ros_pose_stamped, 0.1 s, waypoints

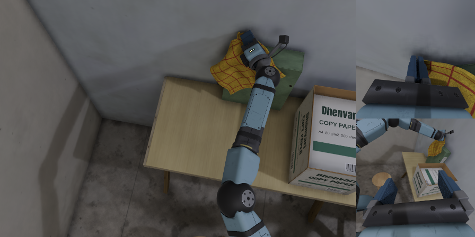R 385 -52 508, 33 91 -26, 89 -21 40, 94. L 924 540 425, 88 47 -11, 14 -46 -88, 3. Camera 205 585 1459, 35 11 -93, 20 -98 -4
right_pose: {position: {x: 0.3850, y: -0.0522, z: 0.5084}, orientation: {x: -0.537, y: -0.584, z: -0.562, w: 0.234}}
right_gripper: {position: 0.0940}
left_pose: {position: {x: 0.9239, y: 0.5400, z: 0.4245}, orientation: {x: -0.712, y: 0.215, z: -0.473, w: 0.472}}
left_gripper: {position: 0.0029}

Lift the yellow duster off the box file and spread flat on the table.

left_pose: {position: {x: 0.9225, y: 0.5400, z: 0.4286}, orientation: {x: -0.715, y: 0.209, z: -0.477, w: 0.467}}
left_gripper: {position: 0.0000}
